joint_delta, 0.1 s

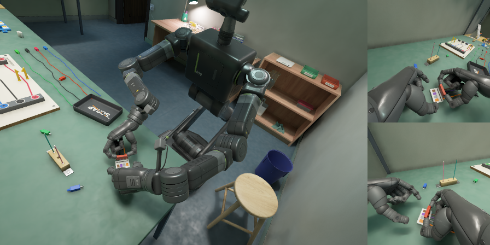R joints 74 11 -71 86 19 -70 112, 638 82 34, 29 57 -77, 90 -44 1, 18, tips 18 24 107, 18 68 108, 6 45 62, -10 43 56, -22 42 51. L joints 70 20 -28 50 85 -78 0, 658 124 54, -36 -65 -67, -90 43 6, 38, tips 15 -10 124, 15 -83 126, 7 -43 74, -10 -40 66, -22 -39 60. Torso joints 177. Base. Camera 859 400 597, -65 -37 -66, -66 71 24

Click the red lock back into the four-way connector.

R496498500498494502505485t501513494i502486494m500500500r500500500l500500500 L500500500500500500500499t500500500i500499499m500500500r500499499l500500500 B500500500
